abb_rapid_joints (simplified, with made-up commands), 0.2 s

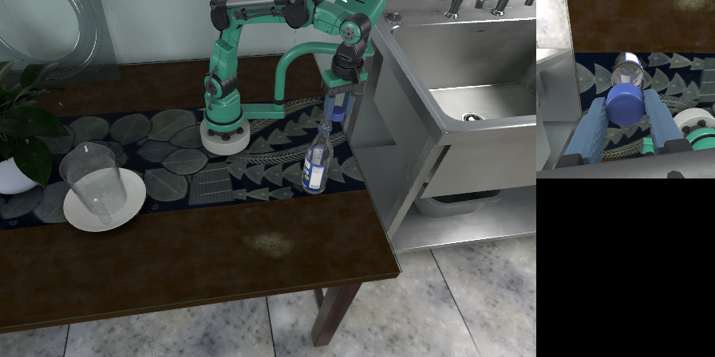R joints -49 13 68 0 90 -149, 218 251 293, 0 0 -100, 30 -95 0, 30. Camera 800 69 800, -62 5 -78, 4 100 3
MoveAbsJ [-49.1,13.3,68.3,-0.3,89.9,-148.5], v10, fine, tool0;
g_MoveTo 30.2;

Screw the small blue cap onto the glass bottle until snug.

MoveAbsJ [-51.7,5.9,75.1,-0.2,89.8,-162.5], v150, fine, tool0;
g_MoveTo 20.4;
